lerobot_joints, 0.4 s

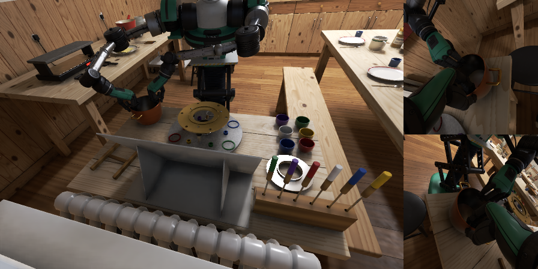R joints 73 68 -70 77 115 -96 -113, 449 -390 783, -1 -1 -100, -50 87 0, 0, tips 16 38 122, 23 52 124, 6 51 124, -10 40 64, -21 39 58. L joints 93 -8 -100 88 54 -53 48, 380 -269 786, 0 0 -100, -50 87 0, 0, tips 15 -35 123, 23 -50 124, 6 -51 125, -10 -40 65, -21 -39 59. Torso joints 178. Base. Camera 1156 61 1261, -73 -12 -67, -9 99 -7
{"right_j1.pos": 73.0, "right_j2.pos": 68.5, "right_j3.pos": -69.5, "right_j4.pos": 76.9, "right_j5.pos": 115.0, "right_j6.pos": -96.5, "right_j7.pos": -113.4, "right_grip.pos": 0, "right_thumb_x.pos": 15.6, "right_thumb_y.pos": 37.5, "right_thumb_z.pos": 122.1, "right_index_x.pos": 23.0, "right_index_y.pos": 51.5, "right_index_z.pos": 124.5, "right_middle_x.pos": 6.4, "right_middle_y.pos": 51.3, "right_middle_z.pos": 123.6, "right_ring_x.pos": -9.7, "right_ring_y.pos": 40.1, "right_ring_z.pos": 64.0, "right_little_x.pos": -21.4, "right_little_y.pos": 39.2, "right_little_z.pos": 57.9, "left_j1.pos": 92.6, "left_j2.pos": -7.5, "left_j3.pos": -100.1, "left_j4.pos": 87.7, "left_j5.pos": 54.3, "left_j6.pos": -52.7, "left_j7.pos": 47.6, "left_grip.pos": 0, "left_thumb_x.pos": 15.2, "left_thumb_y.pos": -35.3, "left_thumb_z.pos": 123.4, "left_index_x.pos": 23.0, "left_index_y.pos": -50.2, "left_index_z.pos": 124.3, "left_middle_x.pos": 6.0, "left_middle_y.pos": -51.1, "left_middle_z.pos": 124.8, "left_ring_x.pos": -9.8, "left_ring_y.pos": -40.3, "left_ring_z.pos": 65.1, "left_little_x.pos": -21.0, "left_little_y.pos": -39.2, "left_little_z.pos": 58.5, "t1.pos": 177.9, "forward.pos": 0.0, "left.pos": 0.0, "turn_left.pos": 0.0}

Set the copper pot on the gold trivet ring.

{"right_j1.pos": 73.1, "right_j2.pos": 68.6, "right_j3.pos": -69.4, "right_j4.pos": 77.1, "right_j5.pos": 115.0, "right_j6.pos": -96.7, "right_j7.pos": -113.3, "right_grip.pos": 0, "right_thumb_x.pos": 19.5, "right_thumb_y.pos": 65.4, "right_thumb_z.pos": 107.7, "right_index_x.pos": 18.5, "right_index_y.pos": 34.3, "right_index_z.pos": 116.4, "right_middle_x.pos": 4.8, "right_middle_y.pos": 36.2, "right_middle_z.pos": 115.4, "right_ring_x.pos": -9.7, "right_ring_y.pos": 40.1, "right_ring_z.pos": 60.1, "right_little_x.pos": -20.8, "right_little_y.pos": 39.2, "right_little_z.pos": 54.4, "left_j1.pos": 92.8, "left_j2.pos": -7.5, "left_j3.pos": -99.9, "left_j4.pos": 87.8, "left_j5.pos": 54.4, "left_j6.pos": -52.8, "left_j7.pos": 47.5, "left_grip.pos": 0, "left_thumb_x.pos": 19.2, "left_thumb_y.pos": -68.1, "left_thumb_z.pos": 106.8, "left_index_x.pos": 19.3, "left_index_y.pos": -36.3, "left_index_z.pos": 116.5, "left_middle_x.pos": 4.0, "left_middle_y.pos": -34.9, "left_middle_z.pos": 114.2, "left_ring_x.pos": -9.8, "left_ring_y.pos": -40.2, "left_ring_z.pos": 63.1, "left_little_x.pos": -20.9, "left_little_y.pos": -39.2, "left_little_z.pos": 56.2, "t1.pos": 178.0, "forward.pos": 0.0, "left.pos": 0.0, "turn_left.pos": 0.0}
